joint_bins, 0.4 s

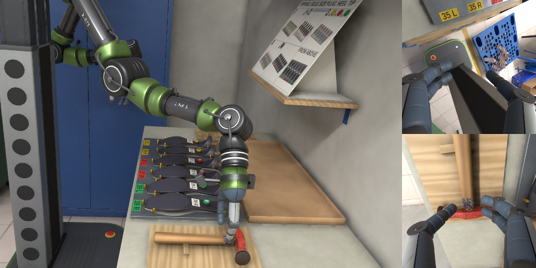R joints 39 33 55 -34 -65 -119, 533 -654 861, 0 0 -100, 2 100 0, 41, tips 0 -30 145, 12 29 147, -12 29 147. L joints -15 -35 138 65 -99 90, 197 26 962, -3 -42 -91, -43 -81 39, 58, tips 0 39 146, 12 -37 147, -12 -37 147. Torso joints 684. Base. Camera 369 -1323 1321, 12 94 -33, 99 -9 9

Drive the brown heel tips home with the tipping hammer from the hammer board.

129 130 115 125 136 136 84 128 128 128 128 128 128 128 128 128 128 128 128 128 128 128 118 128 128 128 128 128 128 128 128 128 128 128 128 128
